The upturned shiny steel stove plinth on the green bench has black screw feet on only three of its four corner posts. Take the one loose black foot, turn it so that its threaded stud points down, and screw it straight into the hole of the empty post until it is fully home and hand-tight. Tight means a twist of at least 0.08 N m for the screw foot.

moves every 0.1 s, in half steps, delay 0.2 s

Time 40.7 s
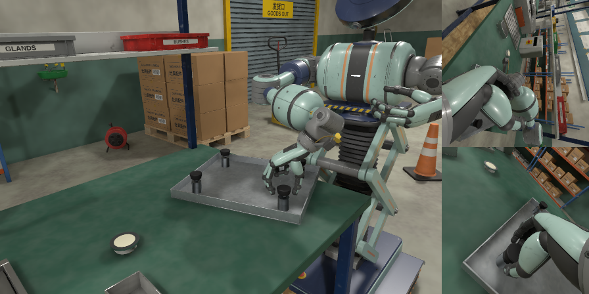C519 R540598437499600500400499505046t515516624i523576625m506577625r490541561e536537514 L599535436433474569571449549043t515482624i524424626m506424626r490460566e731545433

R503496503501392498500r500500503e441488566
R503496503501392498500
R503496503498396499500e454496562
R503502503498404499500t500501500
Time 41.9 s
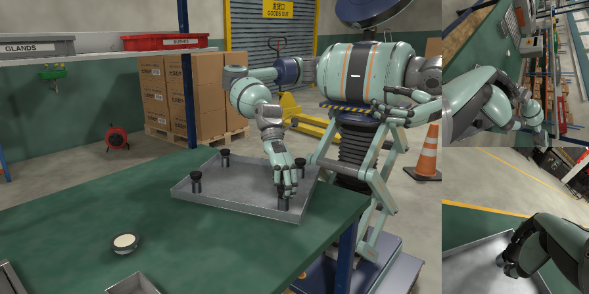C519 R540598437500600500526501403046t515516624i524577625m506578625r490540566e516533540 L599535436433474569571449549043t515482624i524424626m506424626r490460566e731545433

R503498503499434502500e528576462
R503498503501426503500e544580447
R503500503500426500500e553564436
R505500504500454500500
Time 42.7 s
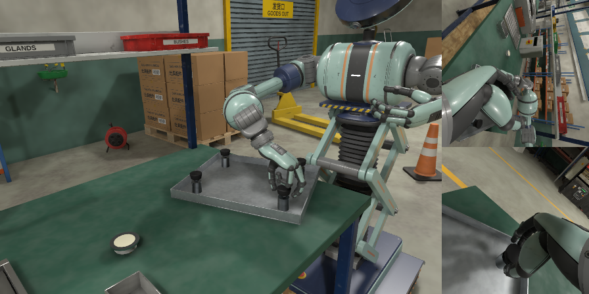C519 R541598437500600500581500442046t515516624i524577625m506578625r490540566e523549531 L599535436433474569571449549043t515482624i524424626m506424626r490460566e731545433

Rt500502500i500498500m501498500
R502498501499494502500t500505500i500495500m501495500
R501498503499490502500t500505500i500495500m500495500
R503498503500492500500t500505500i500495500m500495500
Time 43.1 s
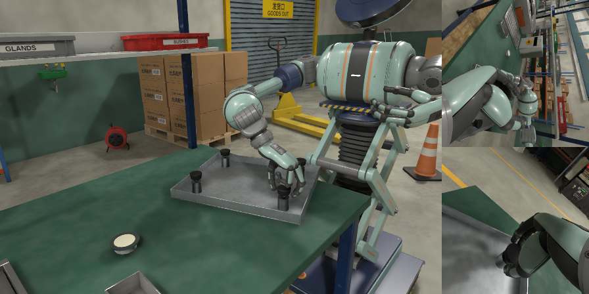C519 R541598437500600500582500443041t515518624i524574625m507575625r490540566e523549531 L599535436433474569571449549043t515482624i524424626m506424626r490460566e731545433

Rt500504500i500495500m500495500
Rt500504500i500495500m500495500
Rt500499500i500499500m500495500
Rt501507499i499497499m500497499
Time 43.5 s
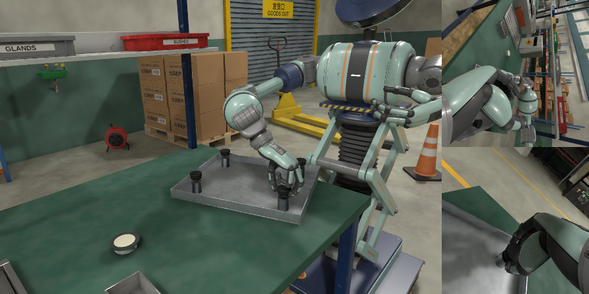C519 R541598437500600500584500446032t515522625i524569626m506569626r490540566e524549530 L599535436433474569571449549043t515482624i524424626m506424626r490460566e731545433

R503498503500504500500t502518496i499492498m500493497r500500497
R501498503500518500500t503528491i498487496m499489495
R501496503500536500500t503529490i498486496m499488495r500500497
R503496503499554502500t502529490i498486496m499487495r500500497
R504496502500568500500i498485496
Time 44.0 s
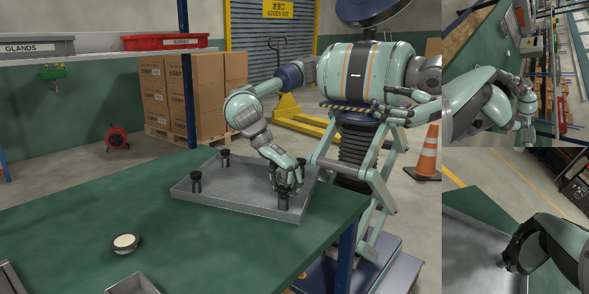C519 R541598437500600500576500435028t515525624i524568625m506568625r490540563e522550533 L599535436433474569571449549043t515482624i524424626m506424626r490460566e731545433

R502496501500574500500r500500497
R502498501500574500500r500501497e492502518
R502498501500572500500
R501498503500572500500r500501498
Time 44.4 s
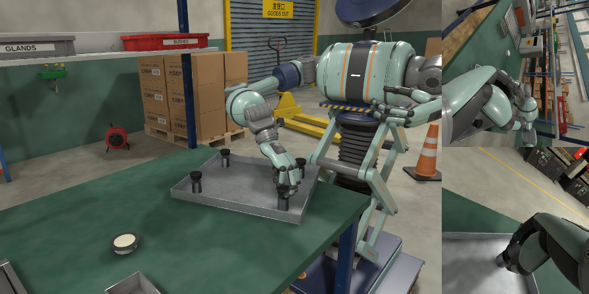C519 R541598437499600500535500406028t515525624i524568625m506568625r490541559e517549541 L599535436433474569571449549043t515482624i524424626m506424626r490460566e731545433

R501498503500574500500
R501498503500574500500r500501498
R501498503500580500500
R499500502500590500500
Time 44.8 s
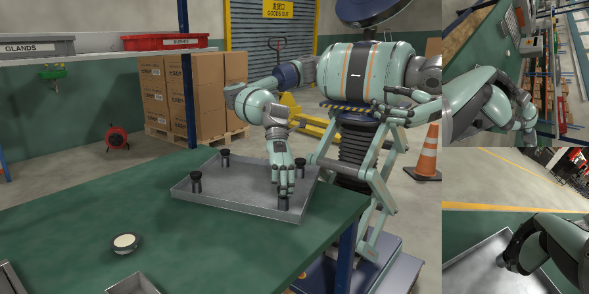C519 R541598437499600500489500401028t515525624i524568625m505568625r490542557e517548542 L599535436433474569571449549043t515482624i524424626m506424626r490460566e731545433

R499500502500598500500
R499500502500602500500e551514427
R499500502500604500500
R497500501500604500500
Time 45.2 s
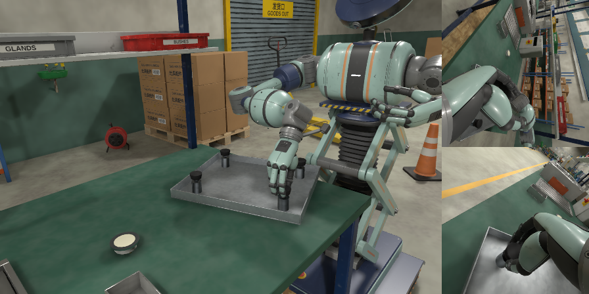C519 R541598437500600500430499428028t515525624i524568625m505568625r490542556e522551534 L599535436433474569571449549043t515482624i524424626m506424626r490460566e731545433

R499500502503604499500e573498421
R501500503503604499500e571464420
R500500504502600501500e570444424
R500500504500592500500e570444433
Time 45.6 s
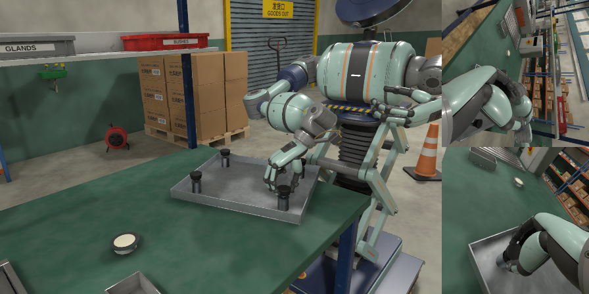C519 R540598437500600500400500506028t513524624i524567625m506568625r490542556e538550514 L599535436433474569571449549043t515482624i524424626m506424626r490460566e731545433

R502500505500582500500e574460444
R501498507500572500500t511528491m500486495r500501500
R503496508500548500500
R503496508500522500500t518527492
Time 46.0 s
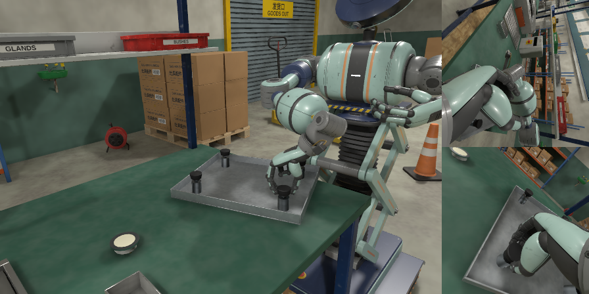C519 R540598437500600500418500557026t505526623i525566625m506568625r490542556e547541506 L599535436433474569571449549043t515482624i524424626m506424626r490460566e731545433

hold
R502496505t521528491
hold
Rt519527491
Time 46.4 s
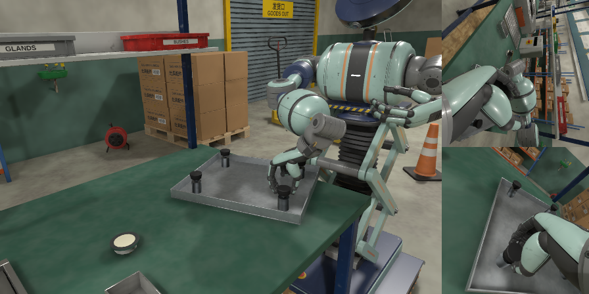C519 R540598437500600500427500568025t504526623i525566625m507567625r490543556e552542503 L599535436433474569571449549043t515482624i524424626m506424626r490460566e731545433

Rt511513498i498493498m499494498
R502496505t500499500i500499500m500499500
Ri500501500m500501500
hold
Rt501500500i500501500m500501500
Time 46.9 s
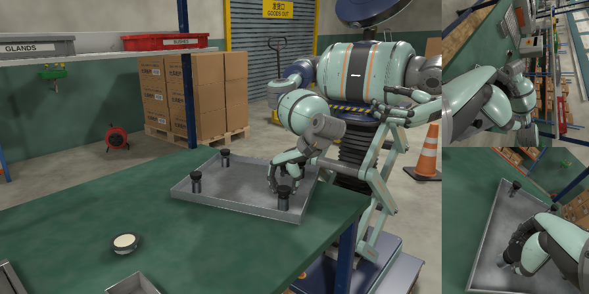C519 R540598437500600500427499568029t503524623i526567625m506568625r490543556e552542503 L599535436433474569571449549043t515482624i524424626m506424626r490460566e731545433

Ri500501500m500501500
Rt502495500i500505500m500505500r500499501
Rt508491501i499510500m500508500r500498505
Rt510492501m500508500r500499505
Rt507496501i499505500m500504500r500499506
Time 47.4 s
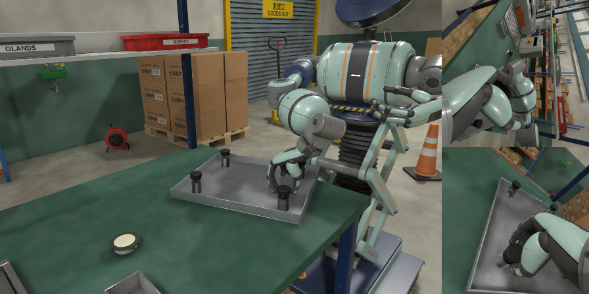C519 R540598437500600500427499569036t505521623i526571625m506573625r490543557e553541502 L599535436433474569571449549043t515482624i524424626m506424626r490460566e731545433

Rt504500501i499501500m500501500r500499505
Rr500499504
R504492506
R504480506t501500500e513486491
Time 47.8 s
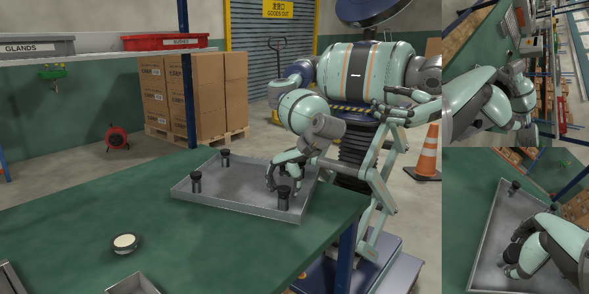C519 R540598437500600500427499569048t514515624i524578625m507578625r490541564e553541502 L599535436433474569571449549043t515482624i524424626m506424626r490460566e731545433

R505456509e507464494
R504432511e503438493
R507416514e503420499
R510418522e500424504
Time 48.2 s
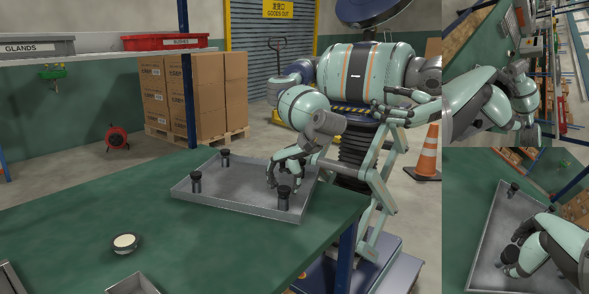C519 R541591437500600500427500569047t515516625i524578625m506578625r490540566e551533503 L599535436433474569571449549043t515482624i524424626m506424626r490460566e731545433

R511420525e498430508
R510438526e499454506
R511454520e505470504
R507466514e509480500
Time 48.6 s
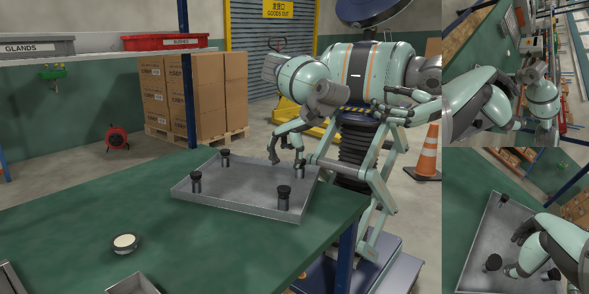C519 R542575441499600500427500569047t515516625i524578625m506578625r490540566e548517506 L599535436433474569571449549043t515482624i524424626m506424626r490460566e731545433

R504480511e511490496
Re510506493
hold
hold
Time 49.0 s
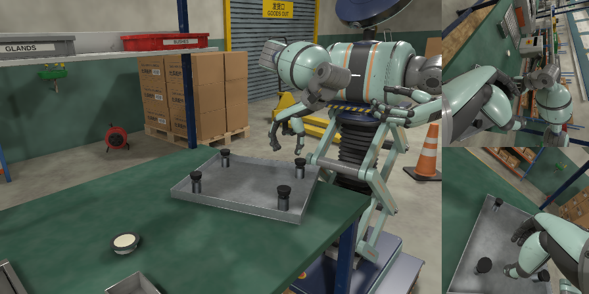C519 R543569443500600500427500569047t515516625i524578625m506578625r490540566e548512507 L599535436433474569571449549043t515482624i524424626m506424626r490460566e731545433

R503498503
hold
R505498504
R505498504
hold
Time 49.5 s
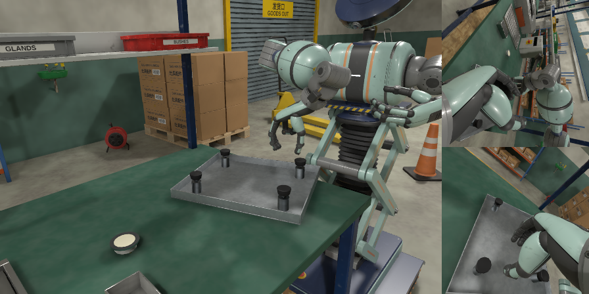C519 R543569443500600500427500569047t515516625i524578625m506578625r490540566e548512507 L599535436433474569571449549043t515482624i524424626m506424626r490460566e731545433

hold
hold
hold
hold
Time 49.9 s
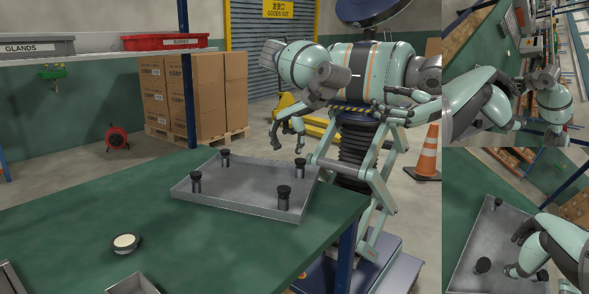C519 R543569443500600500427500569047t515516625i524578625m506578625r490540566e548512507 L599535436433474569571449549043t515482624i524424626m506424626r490460566e731545433

hold
hold
hold
hold
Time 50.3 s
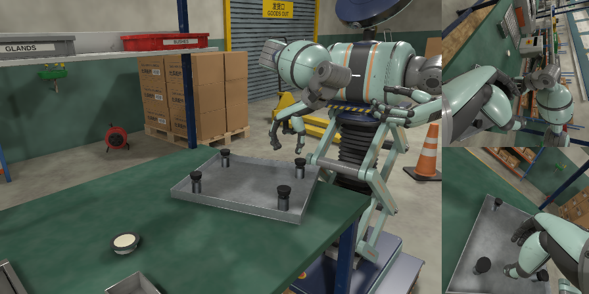C519 R543569443500600500427500569047t515516625i524578625m506578625r490540566e548512507 L599535436433474569571449549043t515482624i524424626m506424626r490460566e731545433

done
